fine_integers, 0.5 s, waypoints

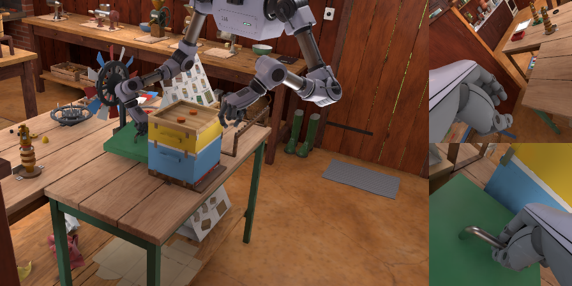R 327 -313 101, 3 -8 -100, -26 96 -8, 0, tips 15 41 123, 21 51 125, 5 47 123, -12 42 56, -28 39 51. L 431 300 406, 9 -6 -99, -87 48 -10, 24, tips 15 -27 124, 22 -67 125, 5 -66 125, -11 -40 66, -27 -38 60. Base. Camera 1403 1067 962, -68 -58 -46, -68 73 8
32725,-31308,10120,-4174,30956,-1249,0,1480,4118,12334,2072,5085,12545,500,4682,12296,-1170,4215,5640,-2756,3930,5121,43080,30021,40648,-15785,26604,-1421,2410,1530,-2740,12440,2223,-6669,12523,500,-6629,12523,-1130,-4010,6619,-2704,-3758,5953,0,0,0

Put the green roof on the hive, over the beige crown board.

32801,-31399,29290,-4178,30979,-1217,48,1730,5764,11657,1978,3951,12075,500,4330,12113,-1159,4221,5629,-2733,3939,5105,43105,29992,40643,-15783,26596,-1422,2395,1544,-2776,12467,2210,-6677,12521,500,-6597,12520,-1159,-3961,6628,-2730,-3736,5918,-13,-21,-1
